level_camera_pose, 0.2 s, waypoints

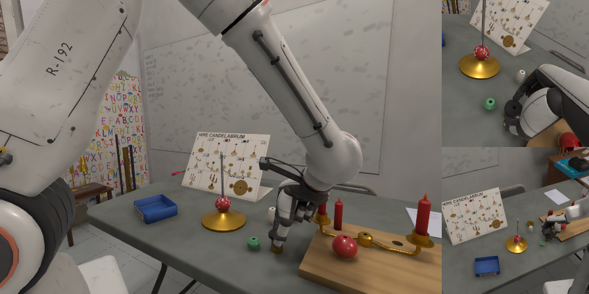R 140 325 547, -27 96 8, 22 -2 98, 29, tips 21 32 176, 21 100 178, 9 64 89, -14 60 80, -31 59 72. Base. Camera 378, 0 16 99, 100 3 0
R535581387473596508522498598029t500500500i500500500m500500500r500500500l500500500 B500500500

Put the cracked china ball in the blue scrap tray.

R535580387473596508522498598047t500486500i500514500m500499509r500497506l500497506 B499499500
